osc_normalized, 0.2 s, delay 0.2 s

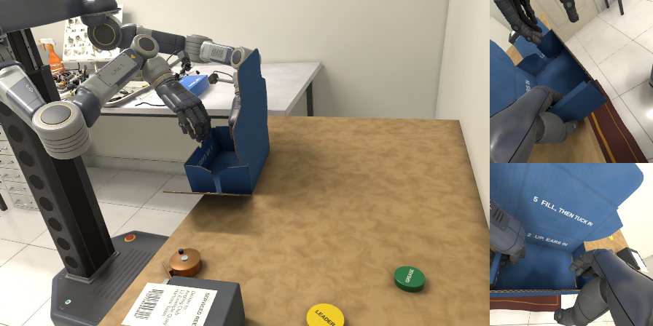R 492 -22 879, 5 2 -100, 94 -35 4, 69, tips 15 5 124, 21 89 125, 4 89 126, -12 90 122, -27 93 108. L 557 117 786, 2 9 -100, -10 99 9, 5, tips 16 -49 122, 21 -68 125, 4 -69 123, -12 -68 121, -28 -69 109. Base. Camera 990 -797 1246, -38 80 -46, 92 37 -12

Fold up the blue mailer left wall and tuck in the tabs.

[-0.069, 0.207, 0.012, 0.014, -0.017, 0.191, -0.29, 0.000, 0.003, 0.000, 0.000, 0.005, -0.001, 0.000, -0.017, 0.006, 0.000, 0.000, 0.000, 0.000, 0.000, 0.000, 0.000, 0.000, 0.000, 0.000, 0.000, 0.000, 0.99, 0.000, 0.000, 0.000, 0.000, 0.000, 0.000, 0.000, 0.000, 0.000, 0.000, 0.000, 0.000, 0.000, 0.000, 0.000, 0.000, 0.000, 0.000]
